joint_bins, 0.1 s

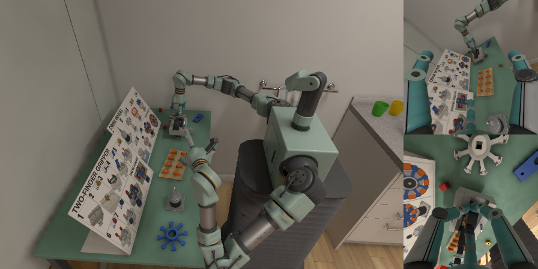R joints 81 58 -70 68 -133 114 -16, 557 -485 910, 8 8 -99, -97 22 -6, 10, tips 0 -11 146, 8 1 148, -17 9 149. L joints 47 28 -14 133 -118 88 -124, 416 33 1121, 23 -95 -23, -97 -20 -14, 142, tips 0 82 147, 71 -41 147, -71 -41 147. Torso joints 311. Base. Camera 360 703 1711, 3 -78 -62, -100 -6 3

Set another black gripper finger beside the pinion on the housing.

128 128 128 128 128 128 128 16 128 127 129 137 130 132 121 131 130 128 128 128 128 128 128 128 255 128 128 128 128 128 128 128 128 128 128 128 128 128
